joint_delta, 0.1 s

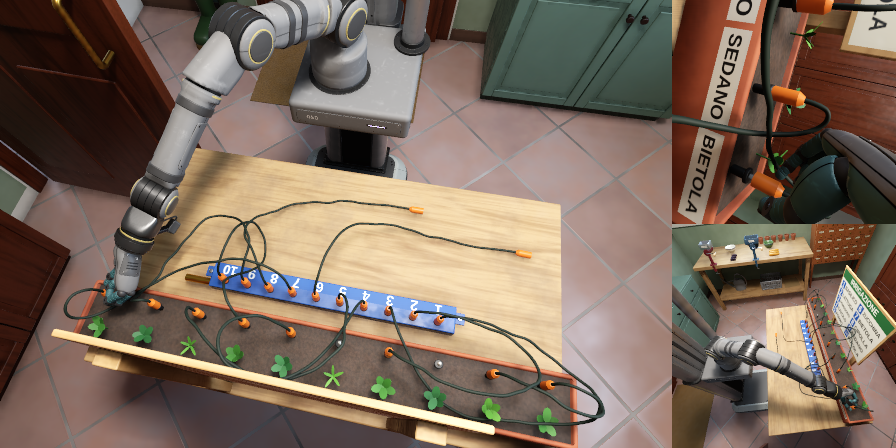R joints 28 58 4 64 -24 -5 -48, 685 -316 134, 34 -74 -58, 91 42 0, 13, tips 14 22 104, 13 58 105, 6 36 62. Torso joints 577. Base. Camera 797 183 892, -40 -13 -91, -21 98 -4

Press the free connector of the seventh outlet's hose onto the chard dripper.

R499500499499500501500497t499503500i499499500m500500500 B500500500
